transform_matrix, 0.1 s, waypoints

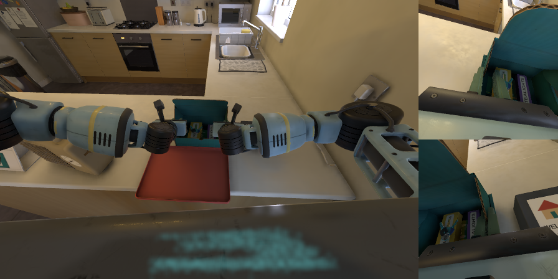R 541 -103 116, 87 -10 -48, -11 -99 -1, 2. L 548 106 133, 88 -8 -48, -9 -100 0, 20. Base. Head -3 49. Camera 97 -4 525, 66 -4 -75, -6 -100 0
right matrix: 0.478 -0.114 0.871 0.541 -0.062 -0.993 -0.096 -0.103 0.876 -0.008 -0.482 0.116; gripper: 0.002
left matrix: 0.474 -0.091 0.876 0.548 -0.044 -0.996 -0.080 0.106 0.879 -0.001 -0.476 0.133; gripper: 0.020
base: 0.000 0.000 0.000
head: -0.056 0.854

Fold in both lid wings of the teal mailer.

right matrix: 0.489 -0.107 0.866 0.540 -0.061 -0.994 -0.088 -0.102 0.870 -0.009 -0.493 0.114; gripper: 0.004
left matrix: 0.548 -0.091 0.831 0.526 -0.056 -0.996 -0.073 0.129 0.834 -0.006 -0.551 0.145
head: -0.045 0.838
